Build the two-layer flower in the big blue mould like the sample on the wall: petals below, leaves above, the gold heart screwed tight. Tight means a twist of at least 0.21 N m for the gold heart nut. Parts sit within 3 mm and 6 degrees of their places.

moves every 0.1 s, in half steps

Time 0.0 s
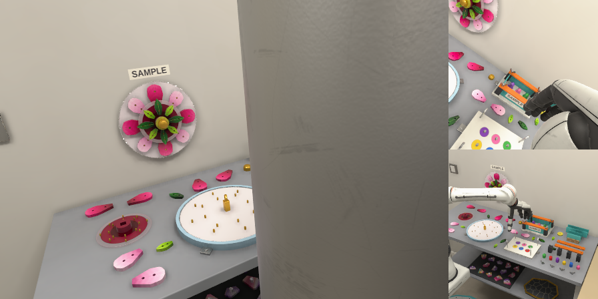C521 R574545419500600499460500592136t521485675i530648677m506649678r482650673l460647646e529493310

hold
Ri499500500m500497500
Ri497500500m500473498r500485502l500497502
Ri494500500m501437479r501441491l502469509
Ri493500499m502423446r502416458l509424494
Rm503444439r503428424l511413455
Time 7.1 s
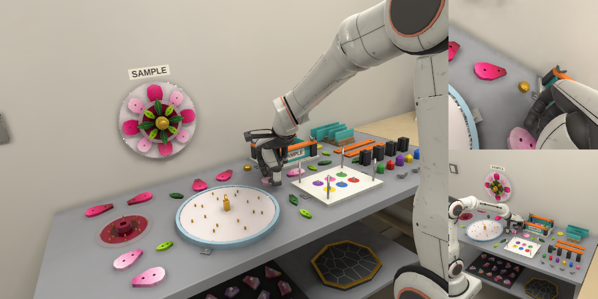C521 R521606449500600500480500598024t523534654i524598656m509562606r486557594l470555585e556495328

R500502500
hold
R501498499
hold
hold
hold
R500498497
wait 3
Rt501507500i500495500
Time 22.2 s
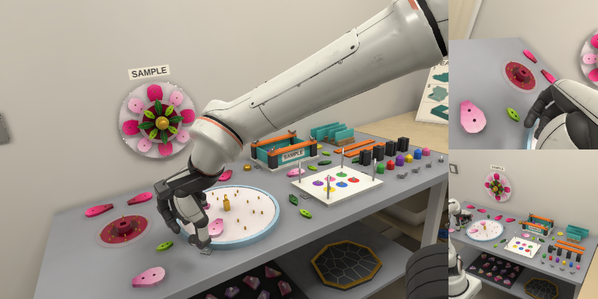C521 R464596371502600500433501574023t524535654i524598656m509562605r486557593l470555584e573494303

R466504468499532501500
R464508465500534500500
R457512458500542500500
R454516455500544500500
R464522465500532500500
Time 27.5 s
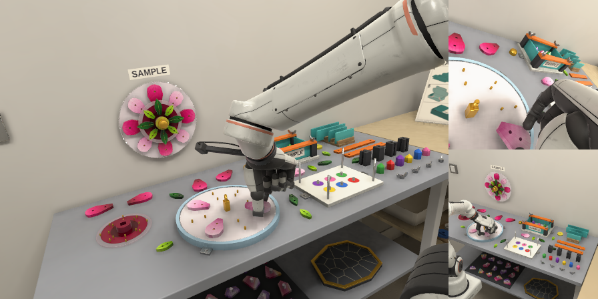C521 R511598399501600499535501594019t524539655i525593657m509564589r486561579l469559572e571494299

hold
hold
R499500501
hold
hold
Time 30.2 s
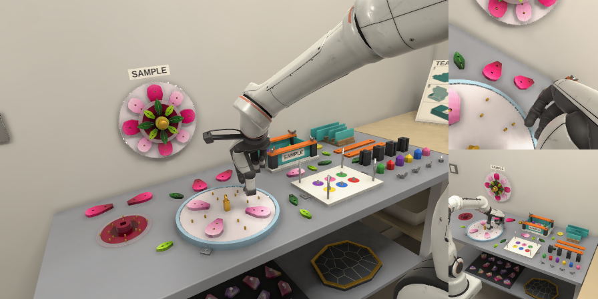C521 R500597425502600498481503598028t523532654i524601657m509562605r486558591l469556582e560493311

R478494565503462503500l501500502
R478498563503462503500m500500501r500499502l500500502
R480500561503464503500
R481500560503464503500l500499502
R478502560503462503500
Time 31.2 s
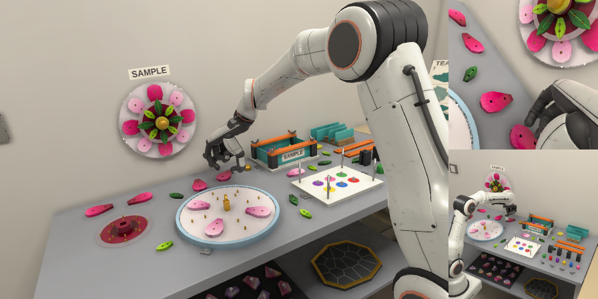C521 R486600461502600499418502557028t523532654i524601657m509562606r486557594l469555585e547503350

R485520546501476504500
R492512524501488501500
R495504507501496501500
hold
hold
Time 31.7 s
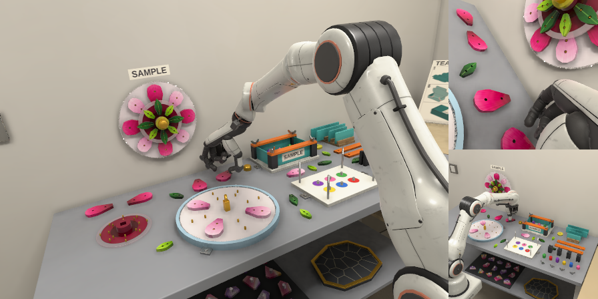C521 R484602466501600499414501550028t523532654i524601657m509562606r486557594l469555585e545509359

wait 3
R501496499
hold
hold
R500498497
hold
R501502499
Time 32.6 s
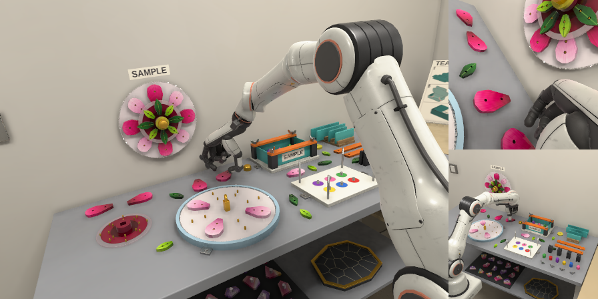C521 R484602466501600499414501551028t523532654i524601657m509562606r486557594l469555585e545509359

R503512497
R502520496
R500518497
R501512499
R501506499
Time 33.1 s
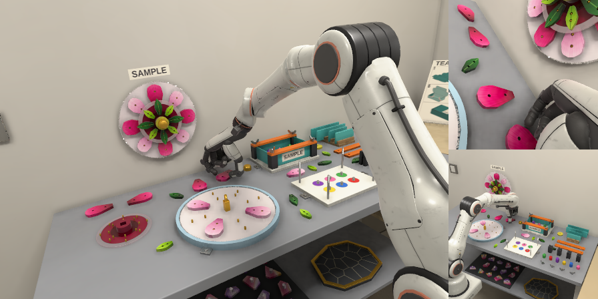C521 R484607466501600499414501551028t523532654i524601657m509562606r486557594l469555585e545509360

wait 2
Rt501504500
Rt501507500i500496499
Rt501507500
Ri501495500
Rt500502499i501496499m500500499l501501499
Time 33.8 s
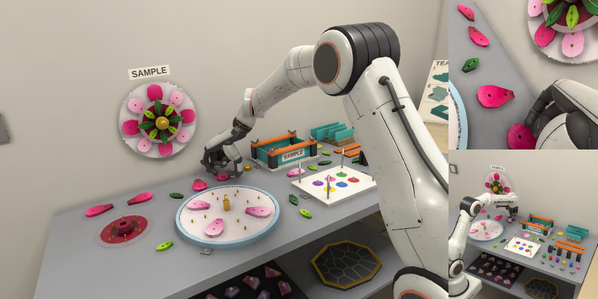C521 R484607466501600499414501551023t524536655i523600657m509562606r486557594l469555585e545509360

Rt501508497i502490496m500500496r500501496l501501497
Rt501514495i502486494m500499495r500500496l501501496
R501498499t501515495i502485494m500500495r500500496
R501496499t501516494m500500495r500500496l501501496
Rm500500496r499500496
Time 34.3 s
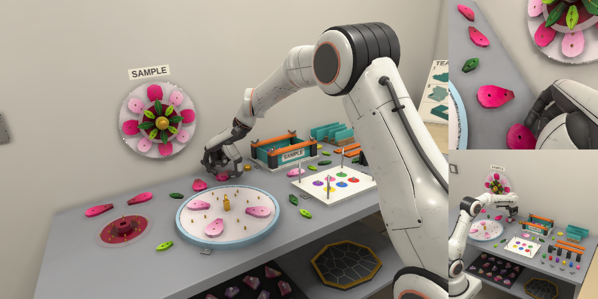C521 R484607466501600499414501551023t524536655i524599657m509562599r486557589l470556580e545509360

Rm500500496r499500496l501501497
Rm500500496r500501496l500501497
hold
Rm500500496r500501496l500501497
R499486493500502500500m500501496r499501496l500501497
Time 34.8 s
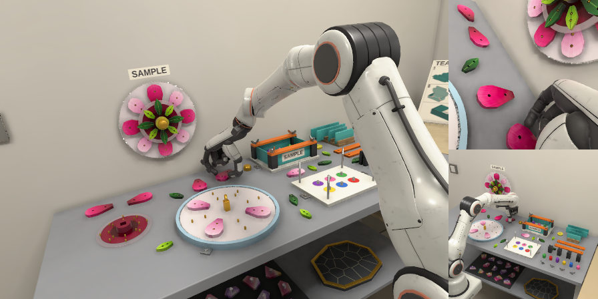C521 R484606466501600499414501551023t524536655i523599657m509562593r486558583l470558576e545509360

R497470481500506500500
R490460458500520500500
R481460431500534500500m500501498r500502499l500501499
R478466418500540500500
R480476421500536500500
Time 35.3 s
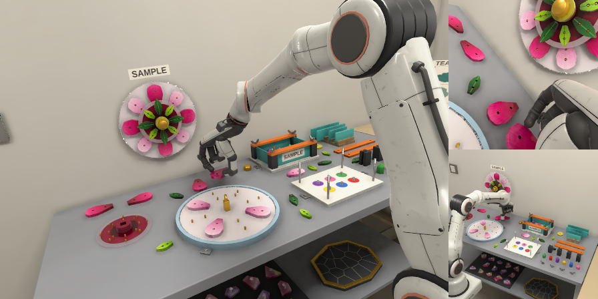C521 R481598452500600499427501569024t524536655i523599657m509564589r486560580l469560573e547500343

R481484428501532499500r499502499
R481488431500530497500
R481488428499528499500
R480492424499528499500
R478494418499528499500
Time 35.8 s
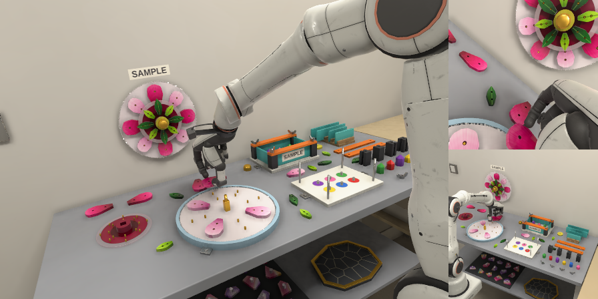C521 R475595432500600500451500587024t524536655i523599657m509564589r485561579l469560573e550494325

R474496405499524499500
R471498389499522499500
R470504385499514499500
R472510394
R480516421
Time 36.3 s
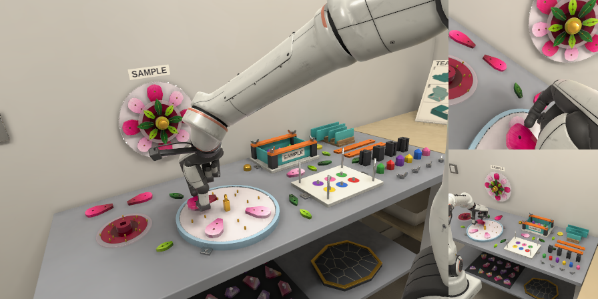C521 R468595404501600501465499594024t524536655i523599657m509564589r485561579l469560573e558493312

R489518451
R496514477
R499506493
hold
hold
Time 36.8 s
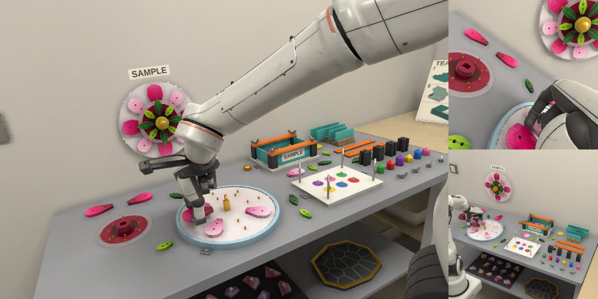C521 R466598398501600500465501594024t524536655i523599657m509564589r485561579l469560573e559493311

R500500500500490500500
R500504500500480500500
R503504500500486500500
R503504500
R501506499
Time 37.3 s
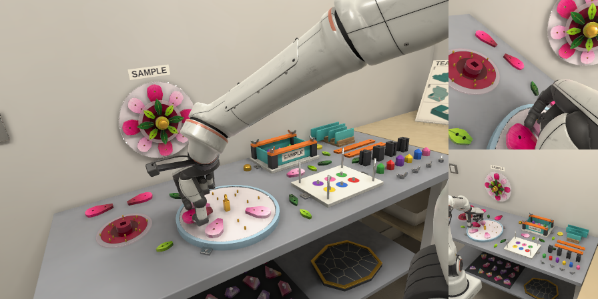C521 R466599398501600500456501590024t524536655i523599657m509564589r485561579l469560573e559493311

R501510499
R503512500
R503512500
R501510499
hold
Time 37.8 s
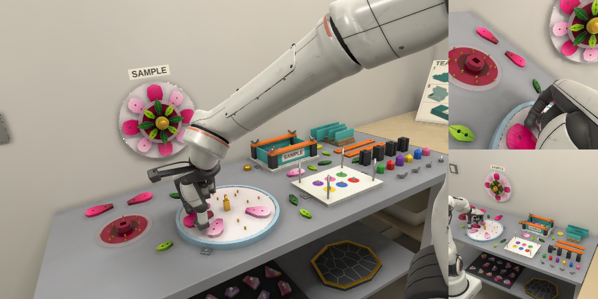C521 R466602398501600500457501590024t524536655i523599657m509564589r485561579l469560573e558493312

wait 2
Rt500508497i501492497
Rt500501500i500499500
R501496499t500499500i500501500
R500494500t500498500i500502500
R494486505500498500500i500502500
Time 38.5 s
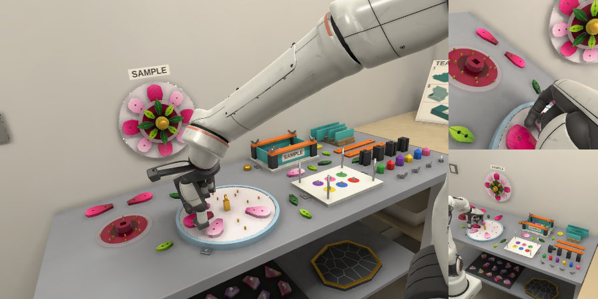C521 R466601398501600500457501590026t524535655i523600657m509564589r485561579l469560573e558493312

R489480512500498497500t500497500i500501500m500499505r500499502l500499502
R492484509m500498510r500497509l501497507
Rm500497511r500498506l501498505
Rm500499510r501496506l501497507
Rm500501507r501497505l500500504
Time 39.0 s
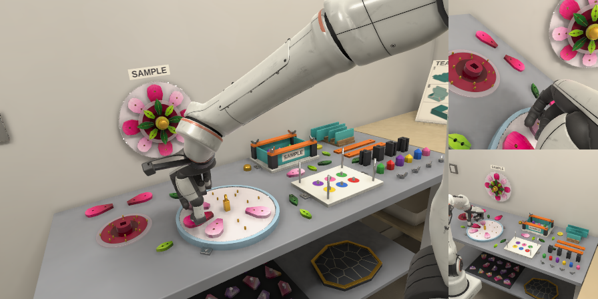C521 R464599399503600500456501590027t524532655i523601657m509561602r486557587l469556580e557493313

Rl500500502
Rr500500503l501500502
Rm500500501r500501502
hold
R503498500r500501502l500499502
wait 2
R501500501
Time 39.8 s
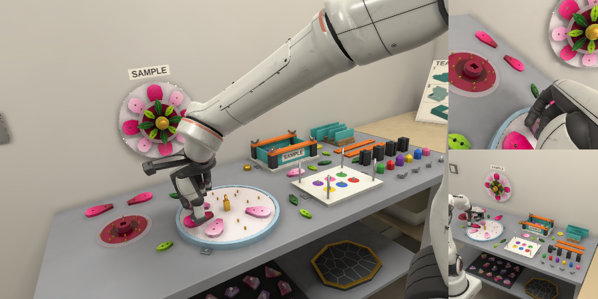C521 R464599399503600500456501590028t524532655i523601657m509562605r486557593l469555584e557493313

R486494515503498497500t501508500i501495500
R457482539505496490500t501514500i501489500
R432478559508494485500i501488500
R420484572508492482500t500509500i501488500
R417492575511492482500i502488500
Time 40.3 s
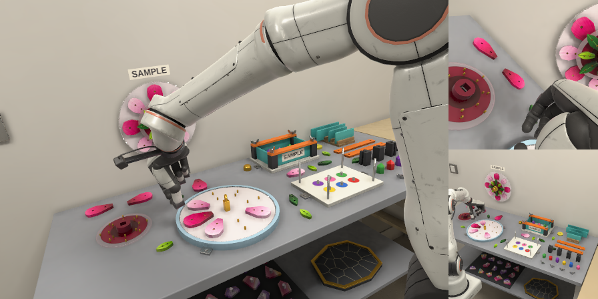C521 R449595413515599506451502587007t525546655i525587657m509562605r486557593l469555584e542495323

R414498577512492481500t500503500i501494500
R414502577514492482500t500504500i501495500
R415506576514492482500t500496499i500498499
R420510572514492485500t500500498i501494498m500500499r499501499l501500499
R425514567513492488500t500501500i500499500m500500501r499500501l501500500
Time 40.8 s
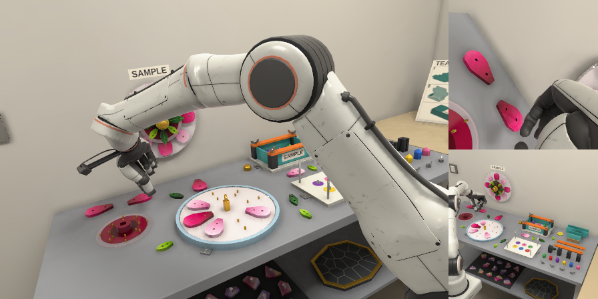C521 R426597434531594517446503584002t525547654i526579656m509562605r486557593l470555584e516511340

R442516555512494489500t500506500
R463518536509496495500t500505501r500500501
R480514520507496499500t500503499i500497499m500500499r500500499
Rt501506497i501492496m500500496r500500496l500501497
R500498500501500501500t500501500i499500500m499500500r500501500l500500501
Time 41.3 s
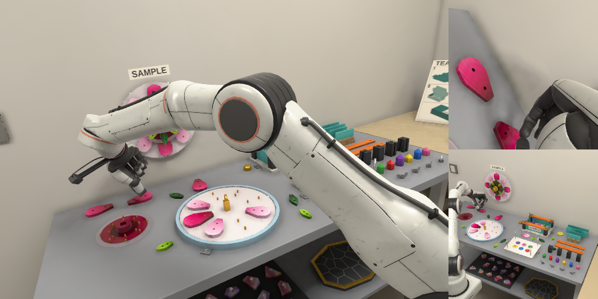C521 R418601442535591523443501582000t525555653i527575655m509562603r486557592l470556583e505523347

Ri499503501r500500501l500500501
hold
R504504499m500500501
R504514499
R501520499i501500500
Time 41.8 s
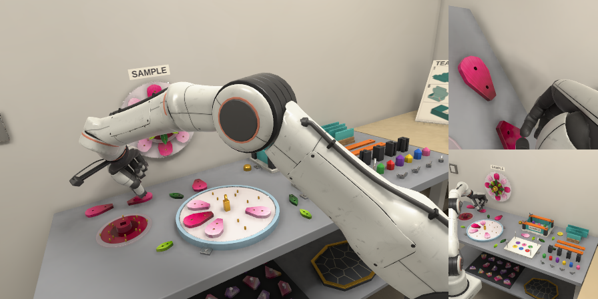C521 R418604441535591522443501582000t525554654i526579657m509562606r486557594l469556585e505523347

R501520499m499500500
R502512496
R499504493
R494504487i499501501
R491504481m501500500
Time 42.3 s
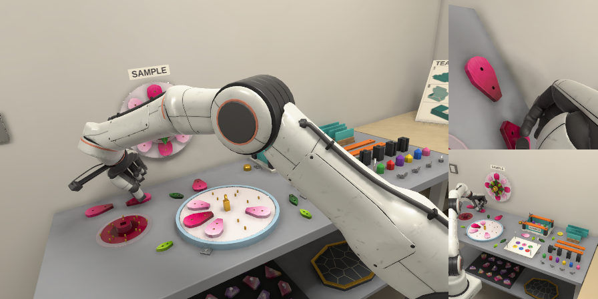C521 R417605440534591523443501582000t525554654i527579656m508562606r486557594l469556585e504523346

R491504481
R494504484i499502502m500500499
R496500490m499500500
R500492494i499502502
R503480497
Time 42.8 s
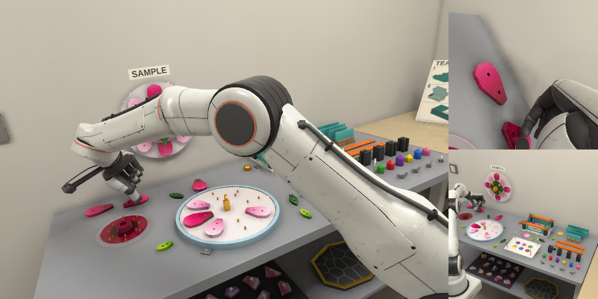C521 R415605437535591522443501582000t525554654i526580657m508562606r486557594l469556585e503523345

R504464499
R504464499i501500499
R501482499
Ri501499499m499500500
hold
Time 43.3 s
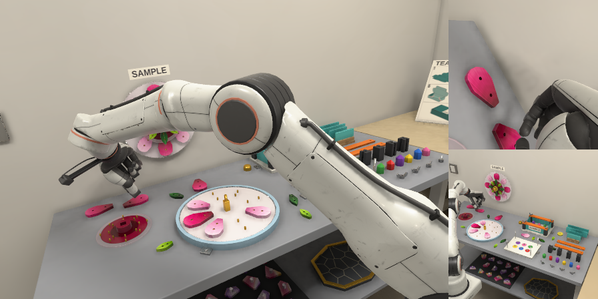C521 R415600437535591522443501582000t525554655i527579656m507562606r486557594l469556585e504522345

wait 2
R504490499t500497500i500503500
R504484499500500503500t500491500i500509500
R504476502497500505500t499486501i499514500
R505472503494502508500t499483502i498517500
R508476506491502516500t499486500i497514500
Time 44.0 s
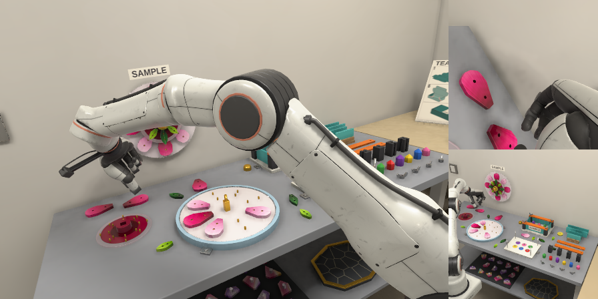C521 R416595438532593520444501583016t524540655i526593656m507562606r486557594l469556585e506521345

R511486506487502522500i499508500
R514498506484504525500i499503500m501500500
R512504508484504525500
R512510508486504523500i498500500m501500500
R511516506486504523500
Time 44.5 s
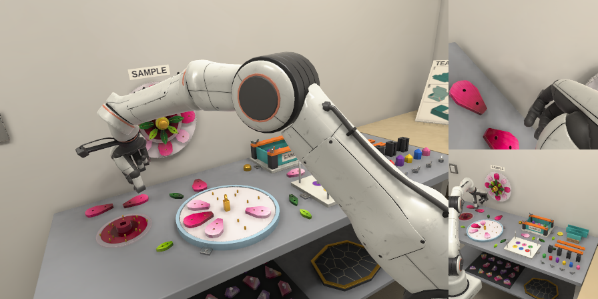C521 R417596439512599507446501584028t523532655i524601656m508562606r486557594l469556585e513516347

R510522505488504519500i499500500
R508524503492502515500
R507520502
R504514499
R501506499499500501500
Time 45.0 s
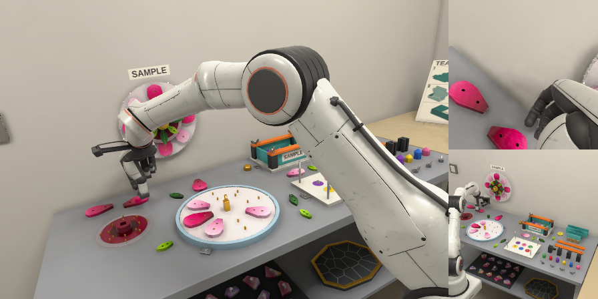C521 R418602440501600500448501585028t523532655i523601656m508562606r486557594l469556585e516515348

hold
hold
R504498499
R504500499
R504508499500502500500
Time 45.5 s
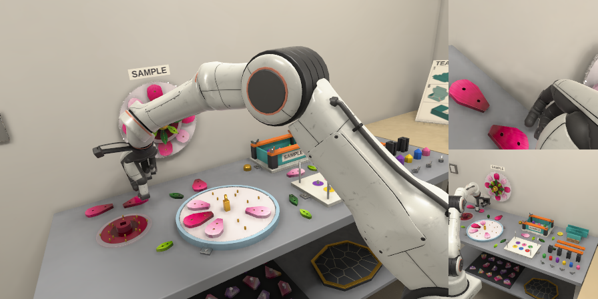C521 R418603440501600499448501585028t523532655i523601656m508562606r486557594l469556585e516515348

R503518497
R503520497
R501512499
R501504499
hold
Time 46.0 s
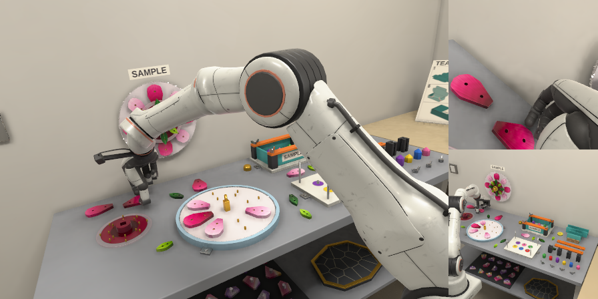C521 R418607439501600499448501586028t523532655i523601656m508562606r486557594l469556585e516515349

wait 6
R504496499t501508500i501495500
hold
Ri501495500
Rt499501499i500498499
Rt500506497i501492497m500500496r500501497l501500497
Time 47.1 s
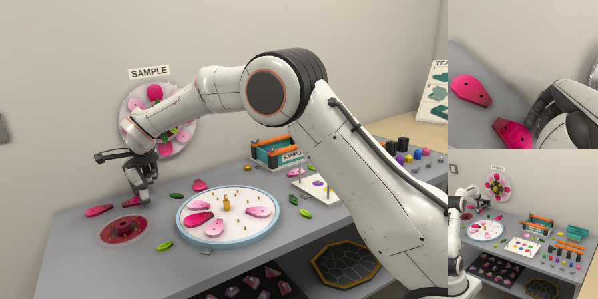C521 R418607439501600499448501586021t524537655i524598657m508562606r486557594l469556585e516515349

Rt501511496i502487495m501499495r500500496l501501496
Rt501514495i502485494r500500496
R501496499t501515495m500500495r500500496l501501496
Ri503485494m500500495r500500496
Rr500501496l501501497
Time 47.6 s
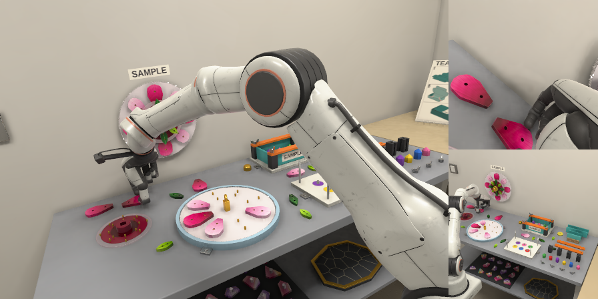C521 R418607439501600499448501586021t524537655i524597656m509561597r486557587l470557579e516515349

Rm500500496r500501496l500501497
Rm500500496r500501496l500501497
hold
R507488499m500501496r500501496l500501497
R516474497
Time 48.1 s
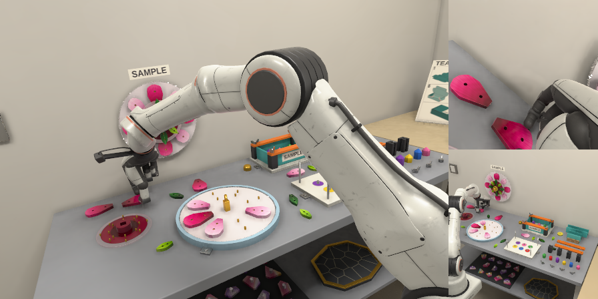C521 R419605439501600499448501586021t524537655i524597656m509562591r486558581l469559574e516515349

R540462491501502501500
R570456483m500502498r499502499l500501499
R596456476500504500500
R612462472499504499500
R618472473499504499500
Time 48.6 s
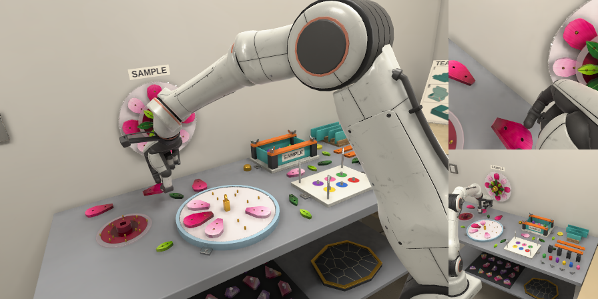C521 R442595434500600500451500587023t524537655i524597656m509564589r486560580l469560573e531503339

R619478471
R621482470497504497500
R623484470497504497500
R621490470497504497500
R621494470497504497500
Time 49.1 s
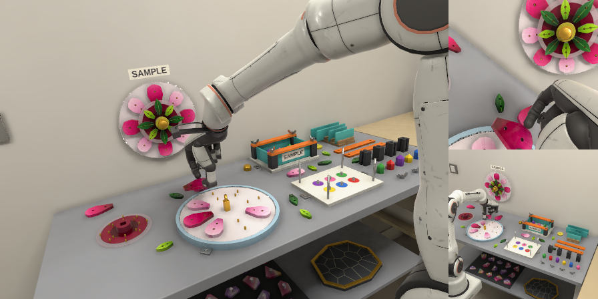C521 R474591427500600500454500589023t524537655i524597656m509564589r486560580l469560573e551494322

R623498470497504497500
R622502471499504499500
R618508473499504499500
R611518474497504497500
R586526479
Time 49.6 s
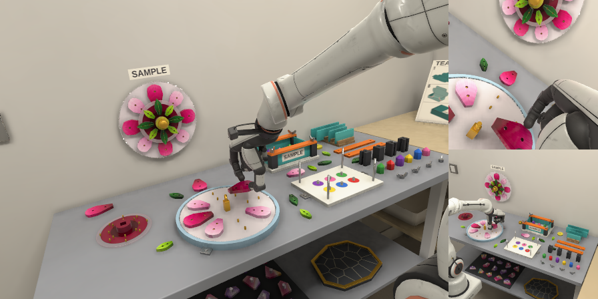C521 R505594419499600500457500590023t524537655i524597656m509564589r486560580l469560573e563493304

R553530487
R524524494
R510512499
hold
R500500500500502497500
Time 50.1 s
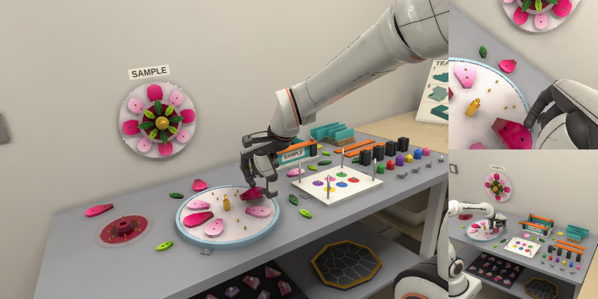C521 R510598418500600499458501591023t524537655i524597656m509564589r486560580l469560573e564493302

R500498500
hold
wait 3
R500502500
hold
hold
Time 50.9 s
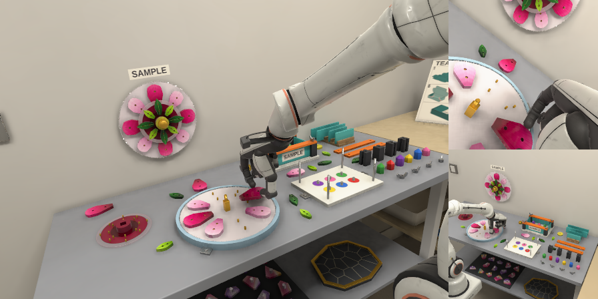C521 R510598418501600499458501591023t524537655i524597656m509564589r486560580l469560573e564493302

hold
R500504500
R499508499
R499512499
R501512499
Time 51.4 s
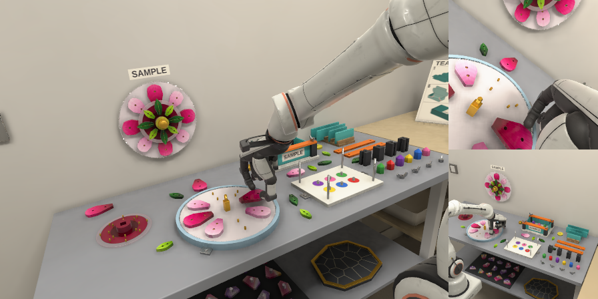C521 R510600418501600499458501591023t524537655i524597656m509564589r486560580l469560573e563493303

R503512500
R501514499
hold
hold
Rt501512496i501488496r500501499
R500498500t500504499i500496499
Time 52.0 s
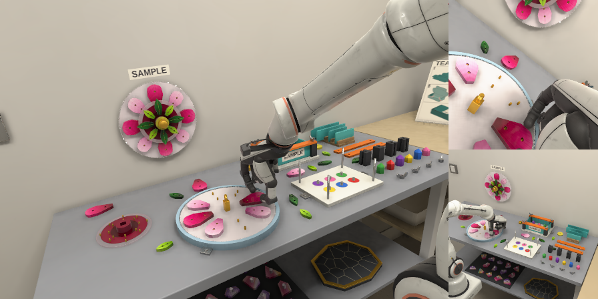C521 R510602418501600499458501591023t524537655i524597656m509564589r486560580l469560573e563493304

R500496500t500499500i500501500r500499500
R501494501t500498500i500502500r500499500
R508486506501504499500
R512478511501510499500t500498500m500499503r500499502l500499502
Rm500498509r500499506l501497504
